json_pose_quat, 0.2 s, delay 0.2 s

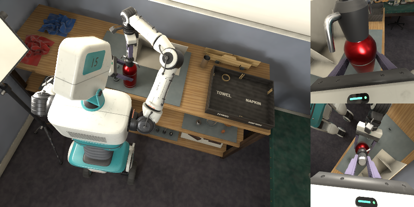R 467 -81 328, 0 0 -100, 92 40 0, 34. L 468 -86 126, 19 -81 -56, -97 -22 0, 93. Base. Camera -316 -244 1271, 46 -3 -89, 14 -98 10
{"right": {"position": [0.467, -0.081, 0.328], "rotation": [0.001, 0.549, 0.836, -0.001], "gripper": 0.034}, "left": {"position": [0.468, -0.086, 0.126], "rotation": [0.290, 0.691, -0.551, 0.366], "gripper": 0.093}, "base": [0.000, 0.000, 0.000]}

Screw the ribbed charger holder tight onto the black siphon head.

{"right": {"position": [0.468, -0.081, 0.328], "rotation": [0.001, 0.598, 0.801, -0.001], "gripper": 0.023}, "left": {"position": [0.468, -0.086, 0.125], "rotation": [0.289, 0.694, -0.548, 0.367], "gripper": 0.083}}
